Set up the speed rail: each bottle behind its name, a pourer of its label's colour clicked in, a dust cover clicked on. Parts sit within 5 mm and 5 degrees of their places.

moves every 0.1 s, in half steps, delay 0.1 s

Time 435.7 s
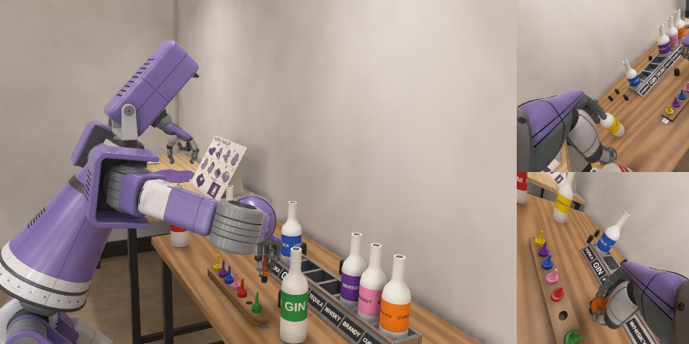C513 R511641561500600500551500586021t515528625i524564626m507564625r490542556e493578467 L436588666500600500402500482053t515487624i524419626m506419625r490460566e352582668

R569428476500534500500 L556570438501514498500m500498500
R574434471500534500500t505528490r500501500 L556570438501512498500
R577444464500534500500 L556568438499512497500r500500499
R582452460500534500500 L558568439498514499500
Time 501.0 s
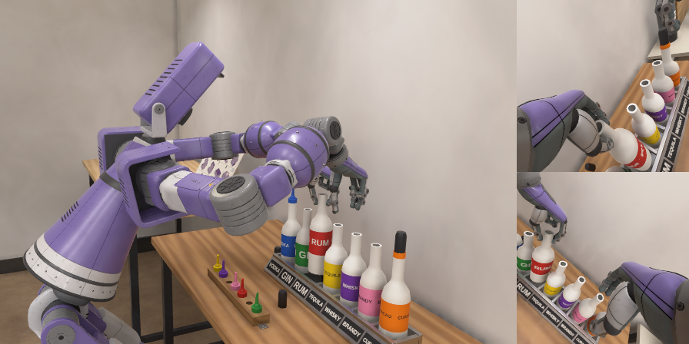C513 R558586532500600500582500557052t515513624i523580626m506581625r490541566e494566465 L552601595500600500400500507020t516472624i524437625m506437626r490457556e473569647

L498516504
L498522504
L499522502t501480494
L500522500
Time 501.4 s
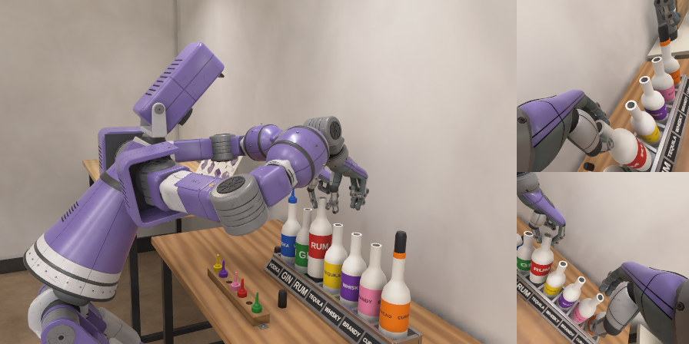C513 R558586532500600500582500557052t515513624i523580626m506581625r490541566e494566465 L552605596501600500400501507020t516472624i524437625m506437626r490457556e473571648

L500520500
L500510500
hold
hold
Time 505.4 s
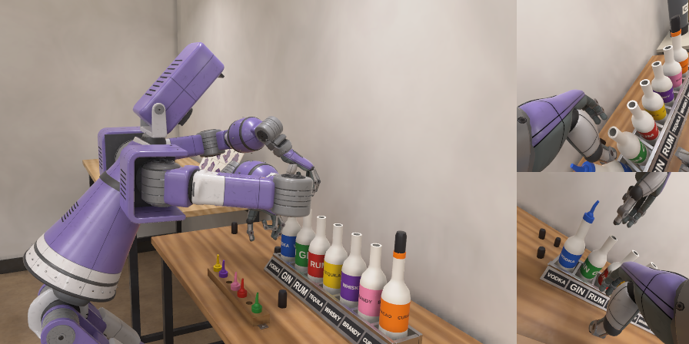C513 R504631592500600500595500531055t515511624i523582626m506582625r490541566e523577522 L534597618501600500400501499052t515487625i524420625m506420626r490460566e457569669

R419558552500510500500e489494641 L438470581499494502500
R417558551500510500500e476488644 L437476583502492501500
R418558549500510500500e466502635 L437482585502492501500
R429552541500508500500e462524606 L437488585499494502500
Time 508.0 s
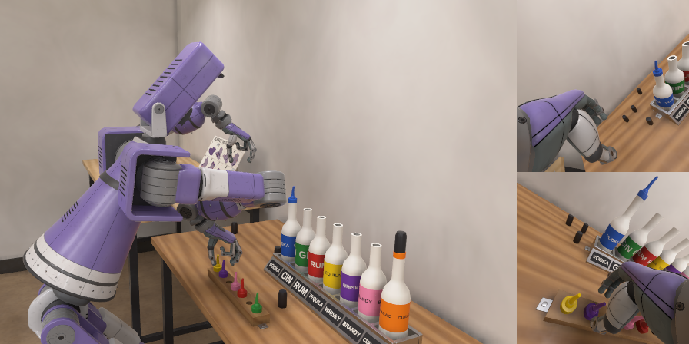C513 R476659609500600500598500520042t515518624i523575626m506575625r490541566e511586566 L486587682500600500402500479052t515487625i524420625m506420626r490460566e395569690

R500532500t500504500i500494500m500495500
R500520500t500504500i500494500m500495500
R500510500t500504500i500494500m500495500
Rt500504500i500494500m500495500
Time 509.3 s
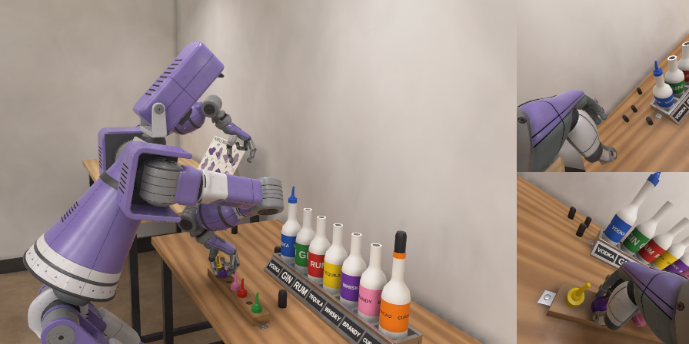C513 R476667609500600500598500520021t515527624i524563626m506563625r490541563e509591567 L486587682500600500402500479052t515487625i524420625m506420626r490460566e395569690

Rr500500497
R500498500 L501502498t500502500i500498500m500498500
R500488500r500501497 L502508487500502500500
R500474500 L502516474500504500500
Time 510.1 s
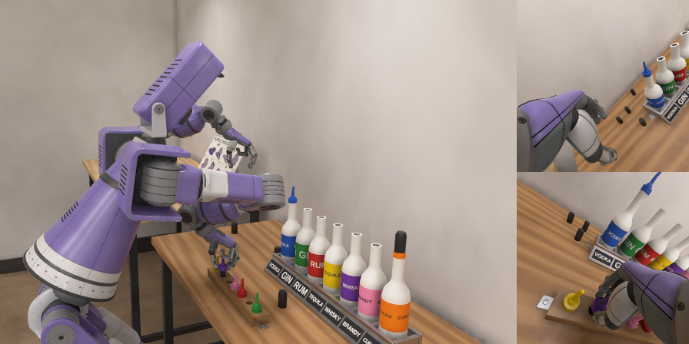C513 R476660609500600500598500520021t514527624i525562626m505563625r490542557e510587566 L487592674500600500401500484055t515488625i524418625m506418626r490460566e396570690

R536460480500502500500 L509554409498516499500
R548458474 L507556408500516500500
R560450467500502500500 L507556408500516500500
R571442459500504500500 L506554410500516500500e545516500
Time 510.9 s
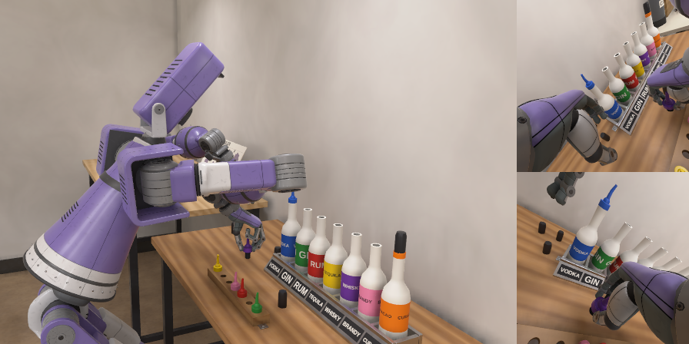C513 R498638596500600501598500518021t514527624i525562626m505563625r490542556e522567539 L490614635500600501400500508056t515488625i524418625m506418626r490460566e412578690

R576440457 L507556408500516500500
R579438456 L506556405500516500500e578540471
R577440455498498499500 L504554409500514500500e575540465
R577442455498496499500 L504554409500512500500e574546458
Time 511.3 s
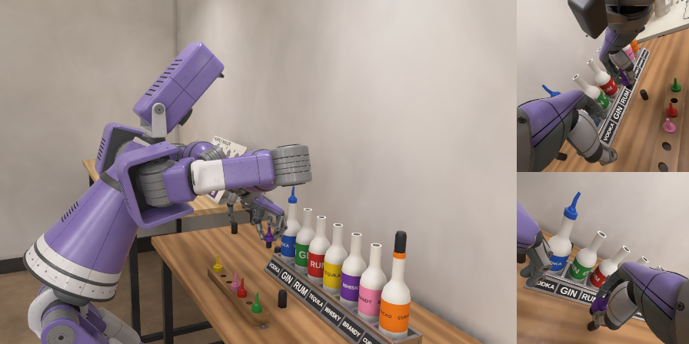C513 R515625587500600500598500518021t515526624i523563626m506563625r490543556e522557516 L491626616500600500402500519056t515488625i524418625m506418626r490460566e428586685

R579446456500496500500 L504554409500510500500e571552450
R584450456 L504556409500508500500e568554442
R586454455 L503556408500508500500e562554437
R586460455 L504554411498506499500e555552433
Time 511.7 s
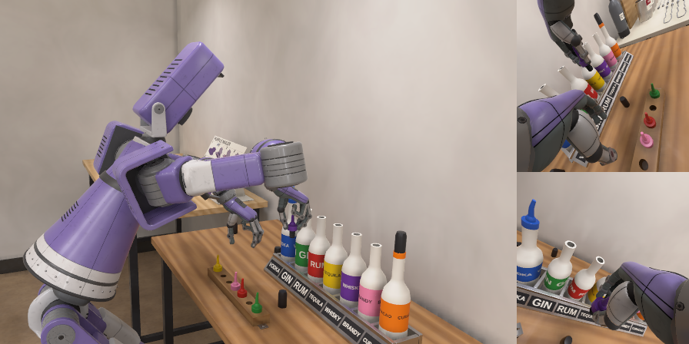C513 R532614577499600500598501520021t515526624i523563626m506563625r490543556e516554498 L492638596499600500404499527056t515488625i524418625m506418626r490460566e444597674

R590462453501502498500 L502548419498506499500e547546436
R590468453501504498500 L501540434e534536443
R589468454498506499500 L501530452501502498500
R591468455 L501522465501502498500
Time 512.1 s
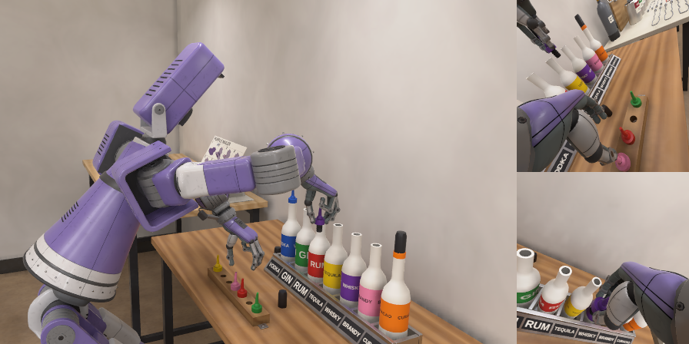C513 R552605567500600500598500518021t515526624i523563626m506563625r490543556e511554487 L493649578500600500405500531056t515488625i524418625m506418626r490460566e454608659

R582474460500504500500 L500512482500502500500
R568478466
R547484476501502498500
R533488483499502497500
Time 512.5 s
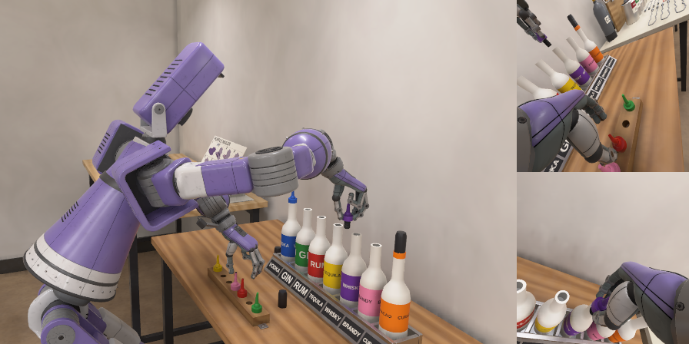C513 R567600559499600500599501516021t515526624i523563626m506563625r490543556e511555486 L493651575500600500405500531056t515488625i524418625m506418626r490460566e455609657

R518494491
hold
hold
hold
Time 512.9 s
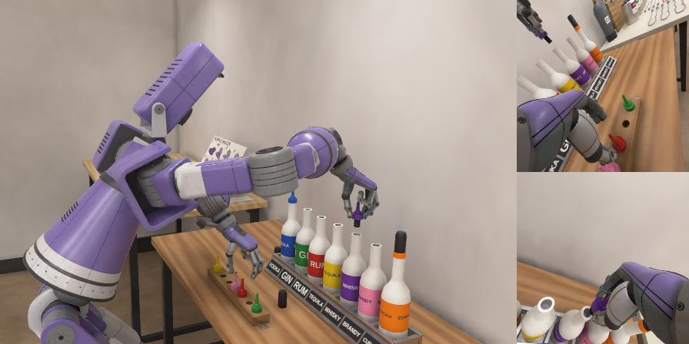C513 R572599557500600500599500515021t515526624i523563626m506563625r490543556e511555486 L493651575500600500405500532056t515488625i524418625m506418626r490460566e455609657

R501510503 L500512500t500495500i500505500m500506500
R503520504 L499528502
R503530504 L498544504t500495500i500505500m500506500
R503532504 L498552504t500496500i500505500m500506500
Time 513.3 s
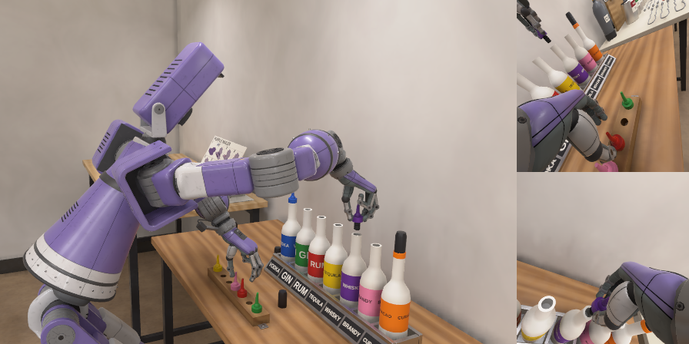C513 R572602558500600500599500515021t515526624i523563626m506563625r490543556e511556487 L493656575500600500405500532046t515484625i524422626m506424626r490460566e453611657

R501532503 L499554502t500496500i500505500m500506500e485520499
R500530500 L500548500t500496500i500506500m500506500e487516498
R500524500502500501500 L500532500t500495500i500506500m500506500e492512498
R500520500 L500520500t500495500i500506500m500506500
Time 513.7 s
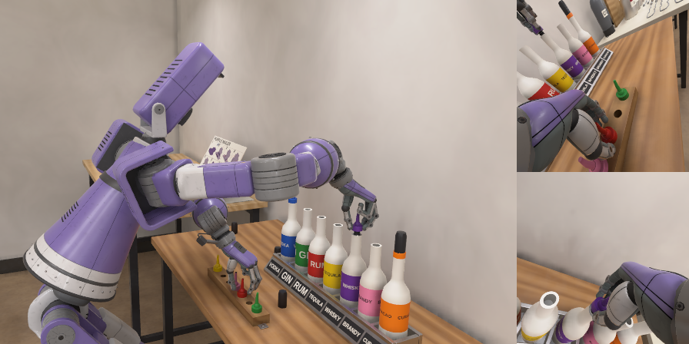C513 R572608558500600500599500515021t515526624i523563626m506563625r490543556e512558487 L493665575500600500405500531036t515480625i524428626m506430626r490460566e451615657

R500512500 L502510501t500495500i500506500m500506500
Lt499495500i500506500m500506500
Lt499494500i500506500m500506500
Lt500499499i500506499m500501499
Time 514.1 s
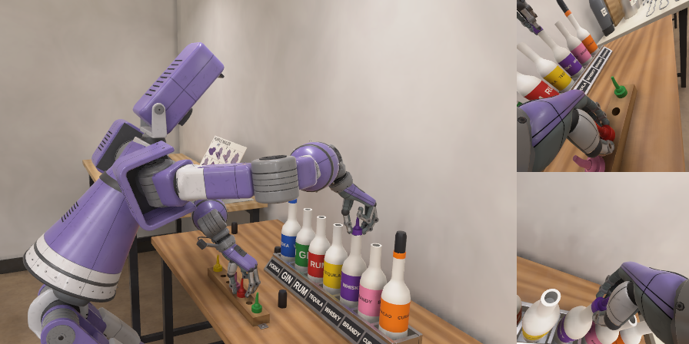C513 R572610558500600500599500515021t515526624i523563626m506563625r490543556e512559487 L493667575500600500405500532025t515476625i524435626m506436626r490460566e450616657

R500502500t504529489i498482493 Lt501491498i499503499m500505498
R500512500t504531488m500488495 Lt502480494i498507497m499509495r500500498
R500522500i497482493e500500500 L498500499t503471491i498512496m499513494r500500497
R500530500 Lt503471490i498513495m499514494
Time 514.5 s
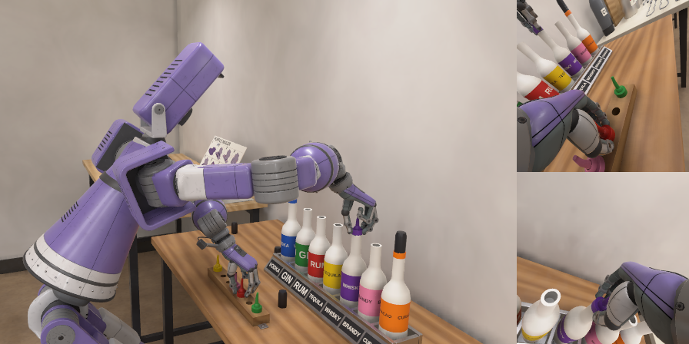C513 R572610558500600501599500515020t514526624i525562626m506563625r490543556e512559487 L493667575500600500405500531022t515474624i524437625m506438625r490460565e450616657

R500536500 Li498514495r500500497
Rt504531489i497484494m500487495 Lr500500497
R498532499
R499520497 Lr500499497
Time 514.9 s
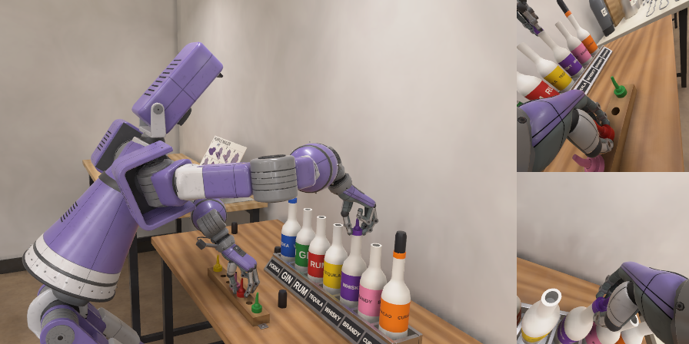C513 R572611558501600501599499515021t513526624i524561625m506562624r490543556e512559487 L492667575500600500405500531021t515473624i524437625m505437625r490460561e450616657

R498506499
R500500500
R500494500 Lr500499498
hold
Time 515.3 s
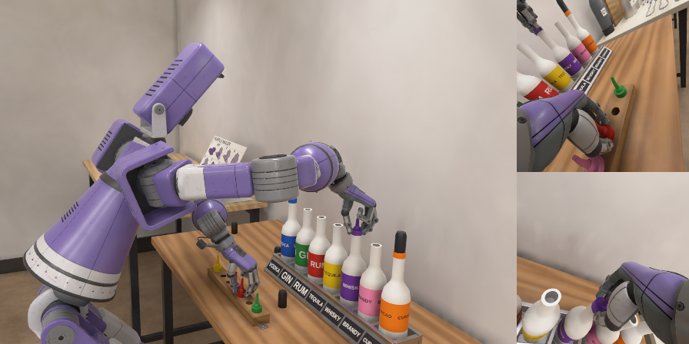C513 R572610558500600500599500515021t513526624i524562626m506563625r490543556e512558487 L492667575500600500405500532021t515473624i525437625m505438625r490459558e450616657

hold
Lr500499499
hold
Rt503524493i498487496m499489496 L500498500
Rt501508499i499495499m500496499 L500488500
R500498500t500499500i500501500m500501500 L500474500
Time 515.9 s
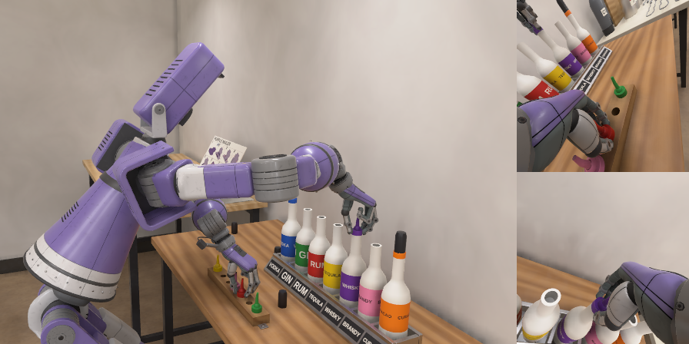C513 R572610558500600500599500515021t514526624i524563626m506563625r490543556e512558487 L493666575500600500405500531021t515473624i525437625m505438625r490457556e450615657

R500500500t500499500 L500464500
Rt500499499i500502499m500502499 L502460501
Rt500499500i500502500m500502500 L507456504
R500498500t500496500i500507500m500506500r500499502 L517450506e520468505
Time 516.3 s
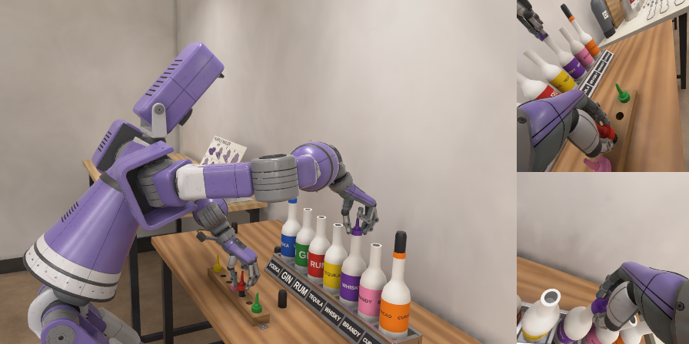C513 R572610558500600500599500515026t513523624i524564625m506565625r490543556e512558487 L493659576500600500405500532021t515473624i525437625m505438625r490457556e453612658

R500484500t501491500i500512500m500511500r500499505 L529448510e521462508
R500468500t502486500i500514500m500513500r500499505 L538446514e521458508
R500454500t502492500m500510500r500499505 L547434518e522454509
R498448499t501498500r500499505 L557422521e524446510
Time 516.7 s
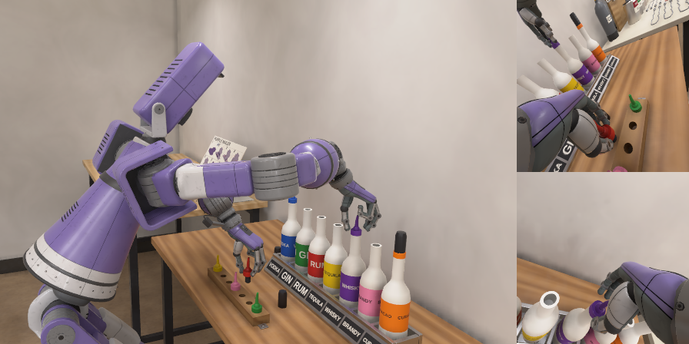C513 R572606558500600500599500515050t515512624i524578626m506577625r490542561e512556487 L499648578500600500405500532021t515473624i525437625m505438625r490457556e457603660

R495450493500496500500r500498504 L561418521e523444507
R490454484500492500500r500499503 L565416523500498500500e522442504
R484466472500486500500t500501500 L561418521
R480472464500482500500 L561420521500498500500
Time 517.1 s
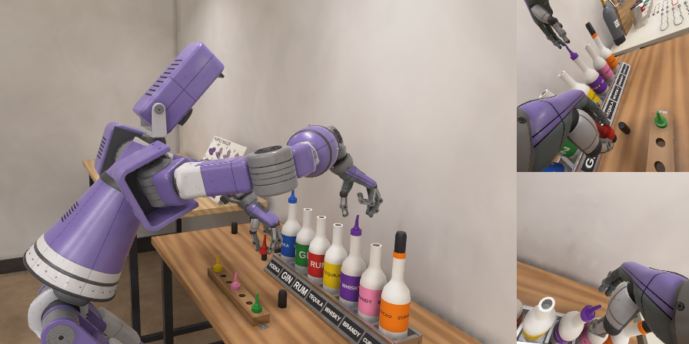C513 R571596556500600501598500518053t515513624i524580626m506581625r490540565e510554485 L511632582500600500405500531021t515473624i525437625m505438625r490457556e461594660

R474474452500476500500 L563420522500496500500
R470474443499472502500 L566422523501496498500
R471476437499470502500 L569428523501496498500
R472478435500470500500 L575434523500496500500
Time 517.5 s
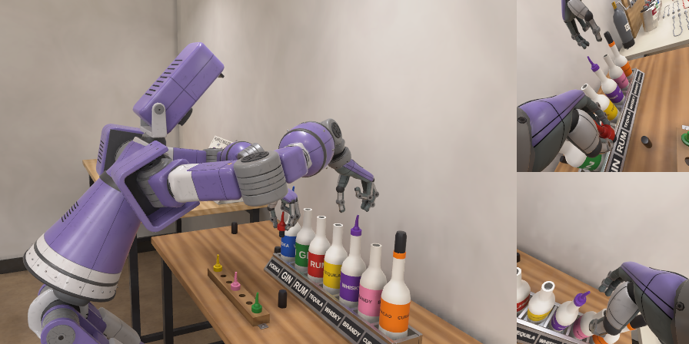C513 R566591547500600500594500534052t515513624i524580626m506581625r490540566e503557475 L524616586500600500404500529021t515473624i525437625m505438625r490457556e465584659

R473484442500474500500 L579444525500496500500e520458477
R477488451500480500500 L581452526e519462476
R483490463499484502500 L577462524e518470473
R487494472499488502500 L567476522
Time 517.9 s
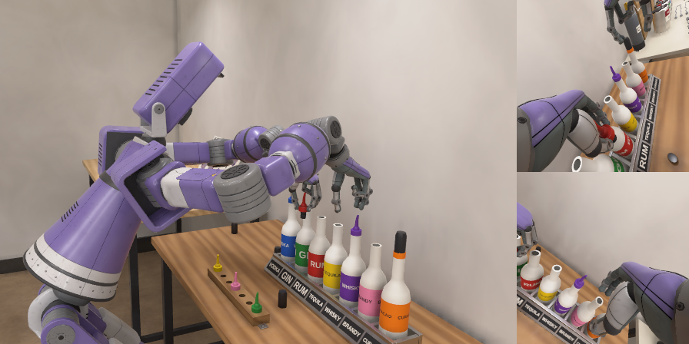C513 R560587535500600500586499551052t515513624i524580626m506581625r490540566e495562466 L540603592500600500404500527021t515473624i525437625m505438625r490457556e470575654

R494494486 L552484516i497515495
L536490513
L519494507
hold
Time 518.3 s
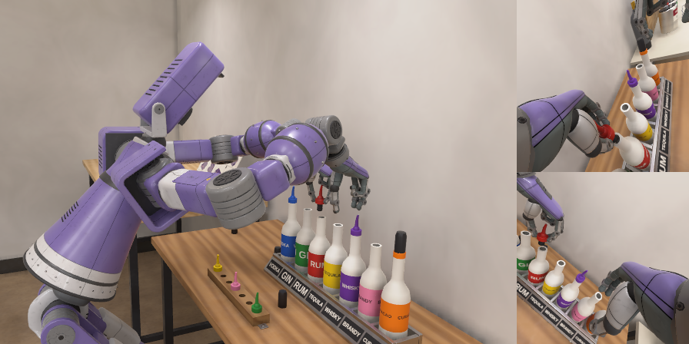C513 R558586531500600500583500555052t515513624i524580626m506581625r490540566e493563464 L552599595500600500404500527021t515473624i524437625m505438625r490457556e473572648

hold
hold
L500510496
L499520493
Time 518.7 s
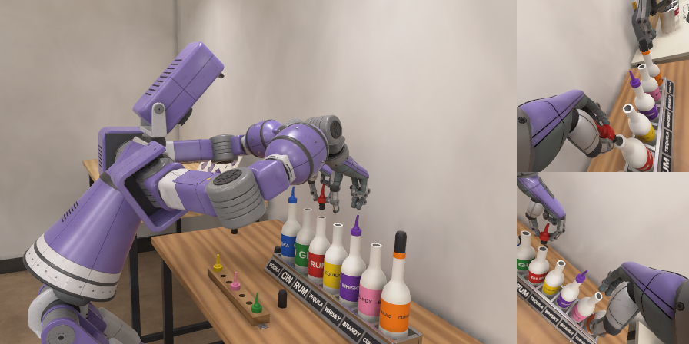C513 R558586531500600500583500555052t515513624i524580626m506581625r490540566e493563464 L552599596500600500404500527021t515473624i524437625m505438625r490457556e473572648

L499530493
L499534497
L500534500
L500530500
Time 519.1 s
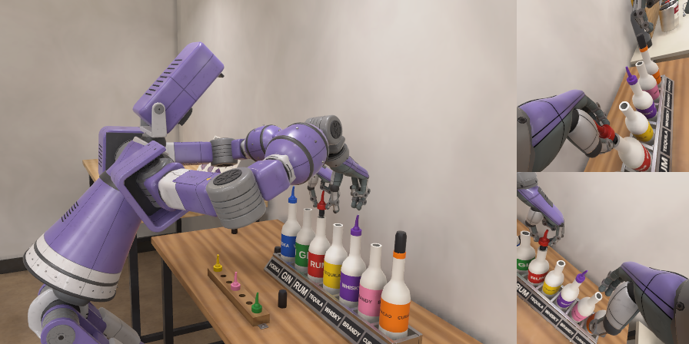C513 R558586531500600500583500555052t515513624i524580626m506581625r490540566e493563464 L552604594500600500404500527021t515473624i524437625m505438625r490457556e473575648

L498524499
L498518499
L500512500
hold
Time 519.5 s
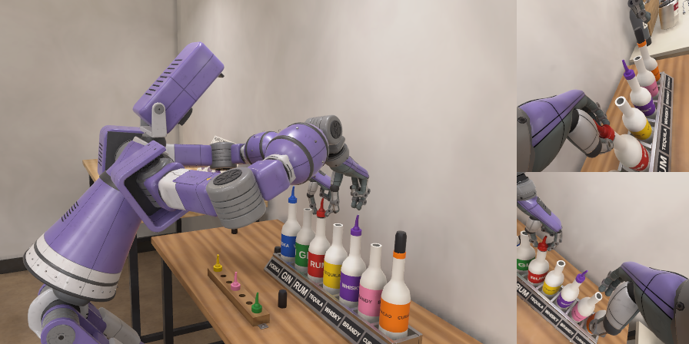C513 R558586531500600500583500555052t515513624i524580626m506581625r490540566e493563464 L552609594500600500404500527021t515473624i524437625m505438625r490457556e473578648

hold
hold
L500512500t503470489i497517494m500515493
L500522500
L500530500
